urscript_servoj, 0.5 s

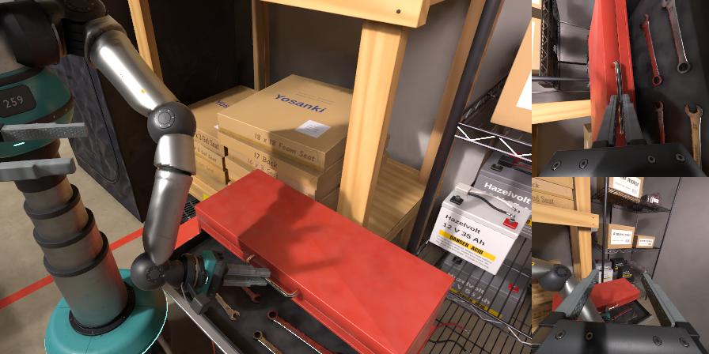R joints 16 14 -1 140 -114 71 -17, 383 -9 1144, 53 84 -7, 85 -53 2, 80. L joints 64 8 -123 60 -147 94 67, 485 221 767, 44 79 -43, 0 -48 -88, 10. Torso joints 255. Camera 828 -111 1376, -57 57 -59, 72 70 -1
servoj([0.2736, 0.2423, -0.0142, 2.4427, -1.9941, 1.2413, -0.2880]) # right
rq_move(0) # right
servoj([1.1101, 0.1426, -2.1552, 1.0442, -2.5655, 1.6422, 1.1668]) # left
rq_move(224) # left
set_torso([0.255])

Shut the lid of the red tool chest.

servoj([1.1094, 0.1420, -2.1554, 1.0425, -2.5661, 1.6421, 1.1669]) # left
rq_move(166) # left
